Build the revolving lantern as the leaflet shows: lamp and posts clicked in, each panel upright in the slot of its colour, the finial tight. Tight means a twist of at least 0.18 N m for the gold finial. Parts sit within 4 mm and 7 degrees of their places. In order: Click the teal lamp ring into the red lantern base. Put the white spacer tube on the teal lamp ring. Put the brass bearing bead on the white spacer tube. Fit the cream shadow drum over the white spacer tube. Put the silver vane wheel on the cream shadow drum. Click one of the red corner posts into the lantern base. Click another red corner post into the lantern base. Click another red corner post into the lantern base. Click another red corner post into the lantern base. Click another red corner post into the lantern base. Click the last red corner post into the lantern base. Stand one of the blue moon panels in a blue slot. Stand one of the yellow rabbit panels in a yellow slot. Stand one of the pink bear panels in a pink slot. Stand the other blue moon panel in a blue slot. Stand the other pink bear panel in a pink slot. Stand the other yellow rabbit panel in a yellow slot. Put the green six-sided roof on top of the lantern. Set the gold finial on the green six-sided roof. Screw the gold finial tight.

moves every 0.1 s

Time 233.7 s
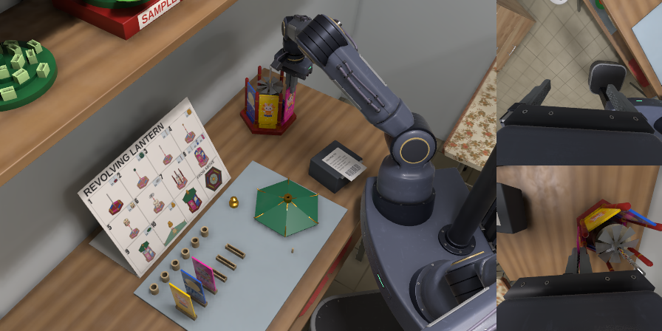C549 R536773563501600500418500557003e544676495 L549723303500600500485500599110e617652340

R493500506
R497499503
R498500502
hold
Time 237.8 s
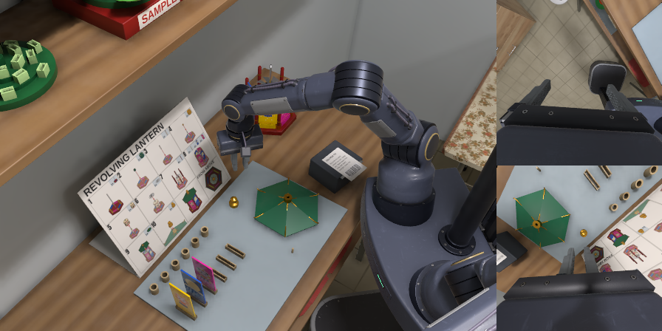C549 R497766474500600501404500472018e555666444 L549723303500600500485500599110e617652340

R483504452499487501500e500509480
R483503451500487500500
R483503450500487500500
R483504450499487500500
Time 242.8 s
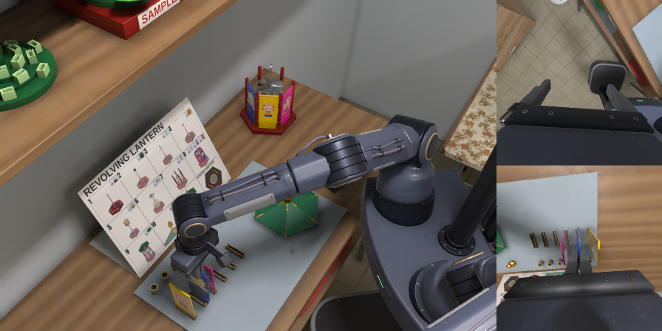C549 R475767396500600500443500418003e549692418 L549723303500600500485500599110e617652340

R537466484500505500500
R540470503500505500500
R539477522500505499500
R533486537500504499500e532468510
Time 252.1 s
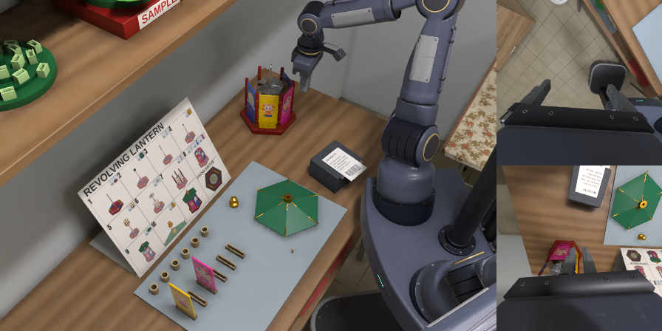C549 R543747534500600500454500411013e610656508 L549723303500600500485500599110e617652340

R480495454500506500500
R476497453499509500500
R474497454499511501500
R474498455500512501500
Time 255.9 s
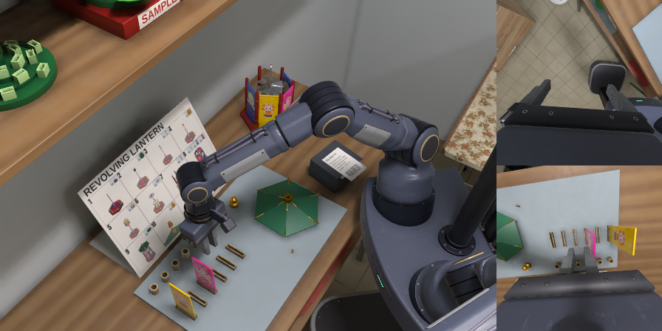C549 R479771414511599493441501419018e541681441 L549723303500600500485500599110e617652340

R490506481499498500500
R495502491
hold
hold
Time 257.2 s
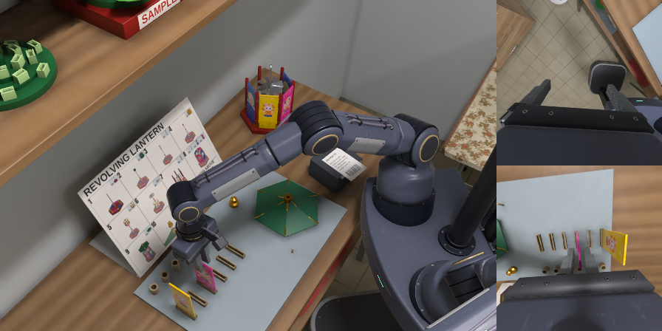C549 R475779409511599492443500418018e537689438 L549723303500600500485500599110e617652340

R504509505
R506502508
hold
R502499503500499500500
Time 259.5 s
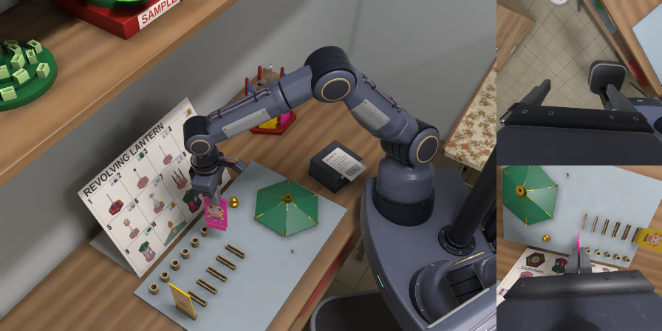C549 R483764450513599496475500403003e545670461 L549723303500600500485500599110e617652340

R510486554500486500500
R510486554501486500500
R510486554501487500500
R510487553500487500500
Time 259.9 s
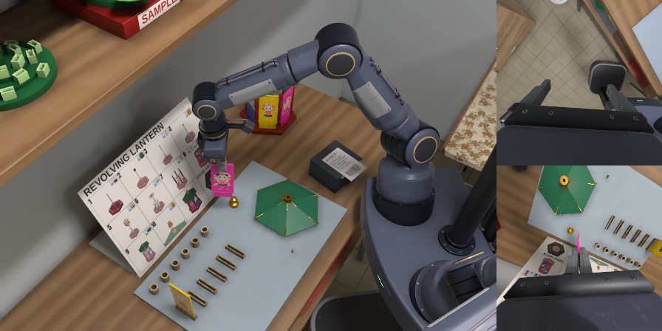C549 R487758473514599499495500400003e550666473 L549723303500600500485500599110e617652340

R510486554500486500500
R509487553500486500500
R509486554501486500500
R510486553501487500500
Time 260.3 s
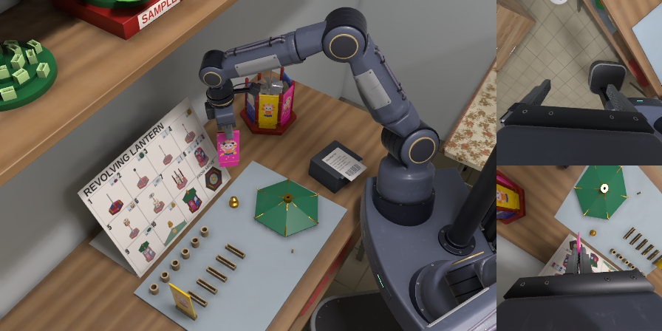C549 R491753496513599502517500401003e554663484 L549723303500600500485500599110e617652340

R510486554500487500500
R510486554500486500500
R509487552501486500500
R509486553501486500500
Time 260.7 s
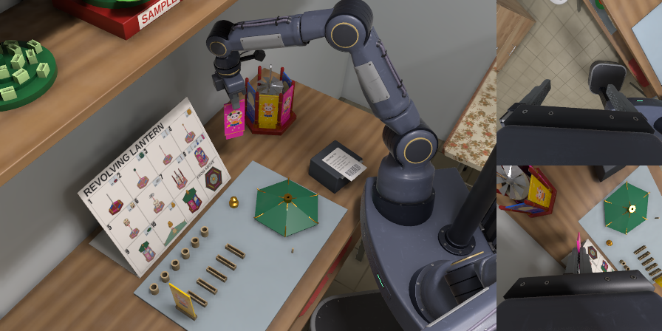C549 R495747520513599505537500407003e557664493 L549723303500600500485500599110e617652340

R510487553500487500500
R510487553500487500500
R510487554500486500500
R509488553501486500500
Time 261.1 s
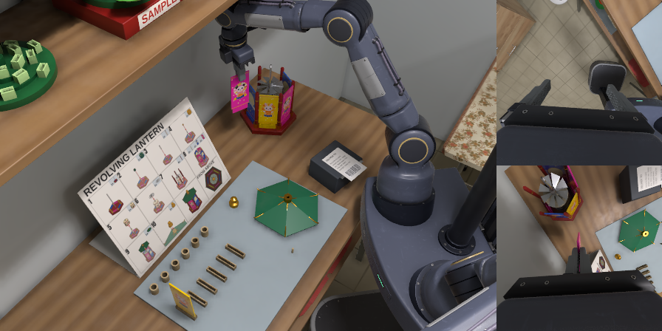C549 R498741543512599507555499416003e558666501 L549723303500600500485500599110e617652340

R509490553501486500500
R510492553500486500500
R510493555500486501500
R509495554501486501500
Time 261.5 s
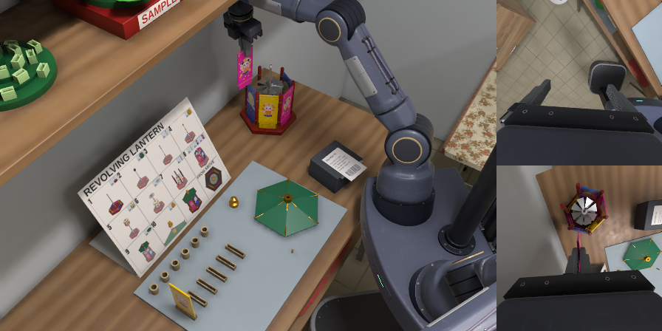C549 R502738567510599509571499430003e556674511 L549723303500600500485500599110e617652340

R509498553501486500500
R508503548500488500500
R506516531500493500500
R502528509501497501500
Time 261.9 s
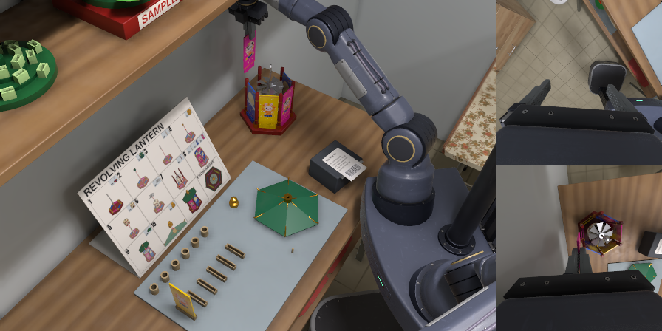C549 R505741586508599510582499443003e553687522 L549723304500600500485500599110e617652340

R501533499
R501533498
R501535499e493505499
R501535500
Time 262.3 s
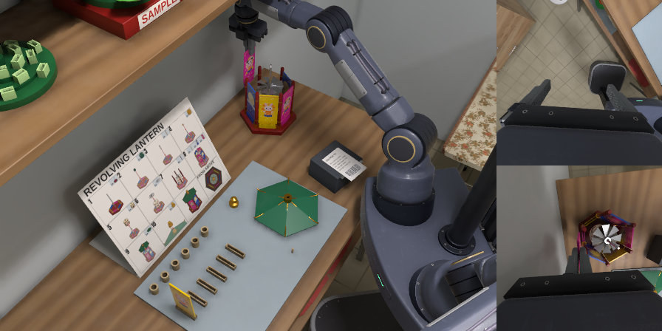C549 R505756586508599511582500443003e552687522 L549723303500600500485500599110e617652340

R500534499
R501533499
R501526499
R501517499
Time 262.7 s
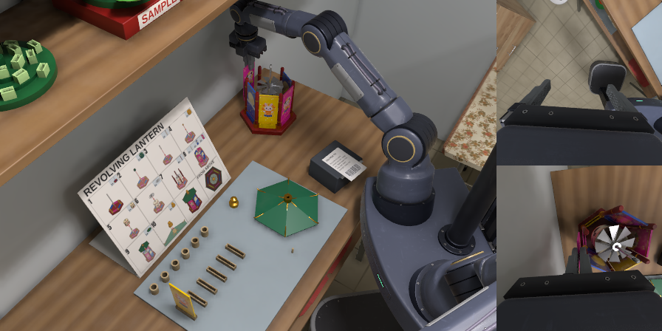C549 R505770586508599511582500443003e550691523 L549723303500600500485500599110e617652340

R501508499
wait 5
R501498499
hold
hold
R501499499
hold
hold
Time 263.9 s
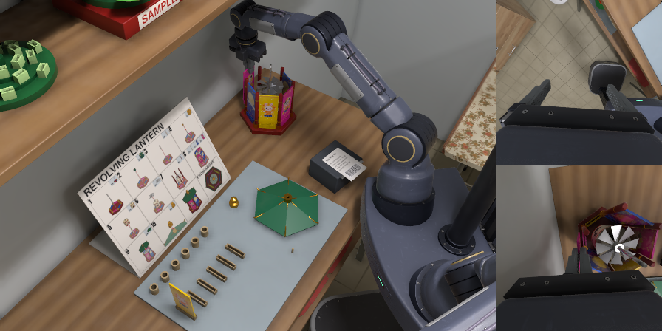C549 R505772586508599511582500443003e550692523 L549723303500600500485500599110e617652340

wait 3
R504499498
R507500496
R508500496
R507500496
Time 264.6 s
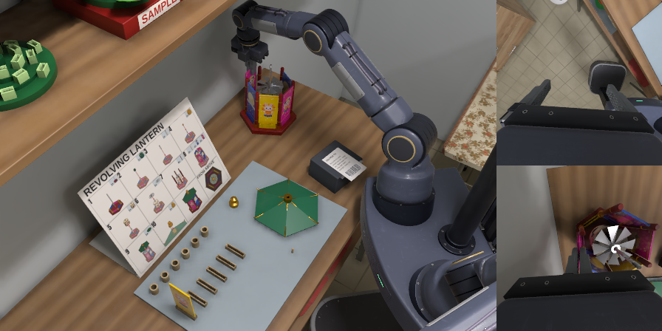C549 R507773585507599511582500443003e551689522 L549723303500600500485500599110e617652340

R506499497
R505499498
R504500498
R502501499
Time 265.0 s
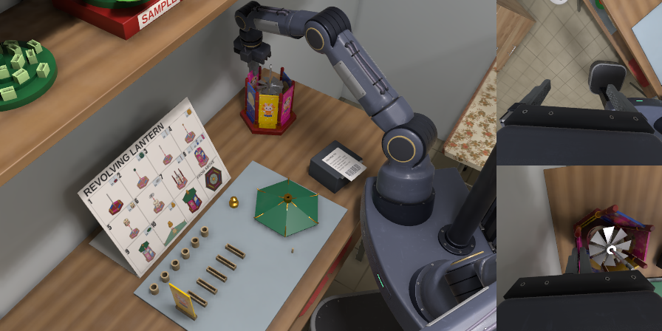C549 R508773584508599511582500443003e552687521 L549723303500600500485500599110e617652340

R501502500
R501504500
R501505499
R501505499
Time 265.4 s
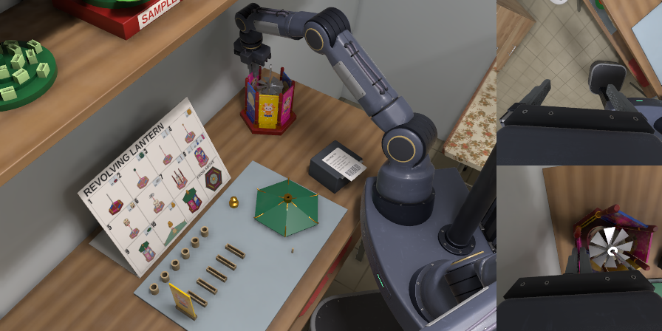C549 R508775584508599511582500443003e551688522 L549723303500600500485500599110e617652340

hold
hold
R501499500
hold
R501500499
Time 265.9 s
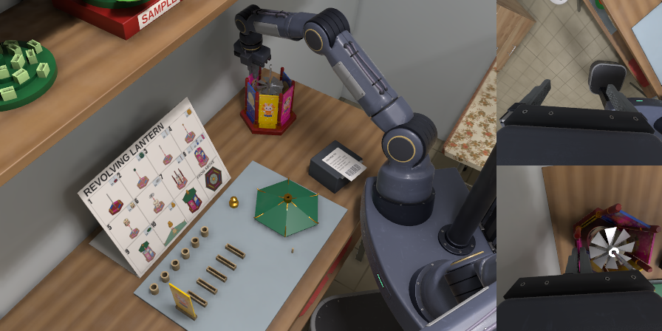C549 R508776584508599511582500443003e551689522 L549723303500600500485500599110e617652340

R501504499
R501507499500500500510
R501506500
hold
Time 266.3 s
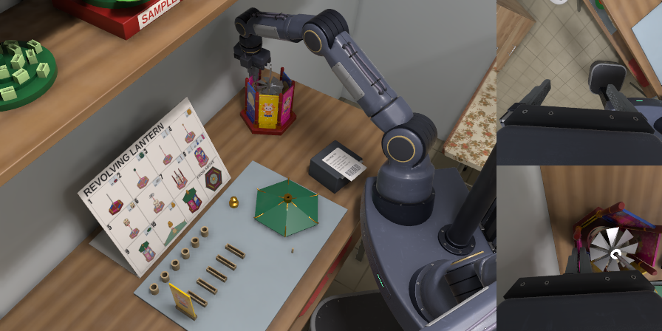C549 R508778584508599511582500443007e551690522 L549723303500600500485500599110e617652340

hold
R501499499
hold
hold
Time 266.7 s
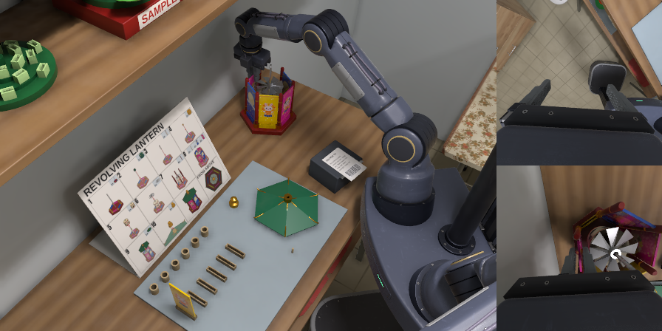C549 R508778584508599511582500443013e551690522 L549723303500600500485500599110e617652340

hold
hold
hold
R501487500
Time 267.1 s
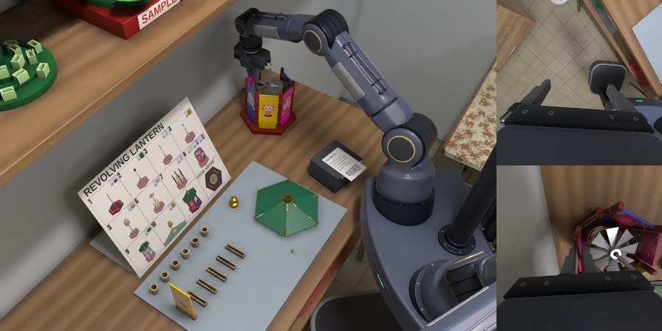C549 R508778584508599511582500443013e551690522 L549723303500600500485500599110e617652340

R500476497500501500500
R492472482500505500500
R483474466499510500500
R479476456499512501500
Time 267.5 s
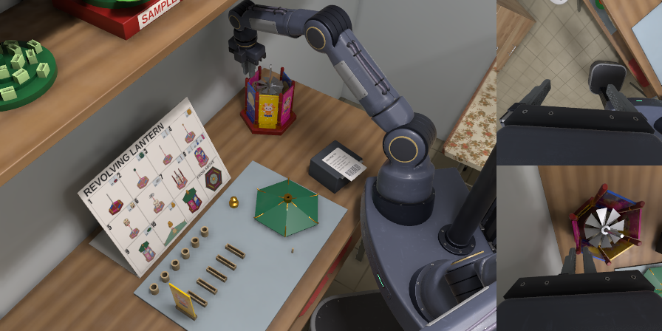C549 R503767575508599510576500436013e551684517 L549723303500600500485500599110e617652340

R480479454499512501505
R481481452499512501500
R483485452499513500500
R485489451499513500500
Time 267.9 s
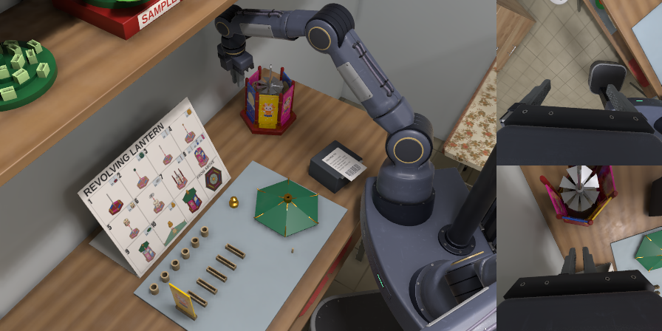C549 R495760554509599507563500422018e550677507 L549723303500600500485500599110e617652340

R485492449499512501500
R488496449499512501500
R489499449499512501500
R489501448499512501500
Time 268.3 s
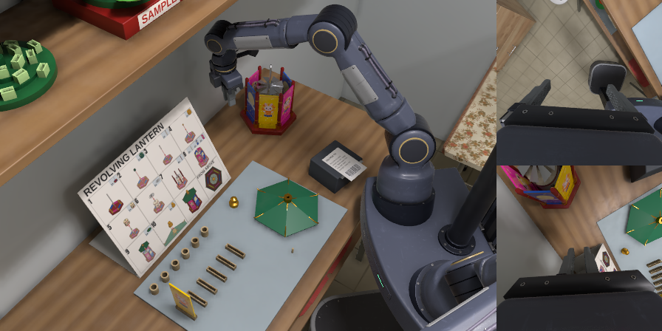C549 R489759531508600505547500412018e550671498 L549723303500600500485500599110e617652340

R490503448499512501500e496494477
R491504447499512501500e496495476
R491505447499511501500e496496477
R491505449499511501500
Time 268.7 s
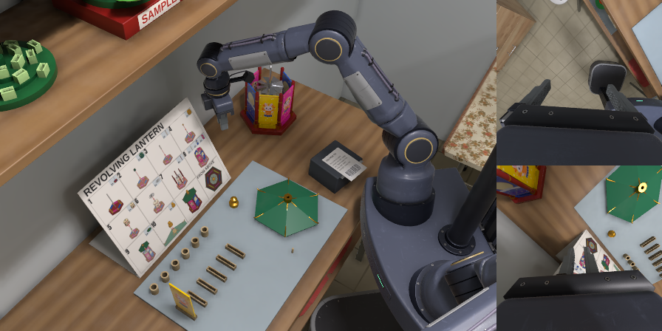C549 R485761508508600503531500405018e549669488 L549723303500600500485500599110e617652340

R491504448499512501500
R491504448500512501500
R491504447500512501500
R490504447499512501500
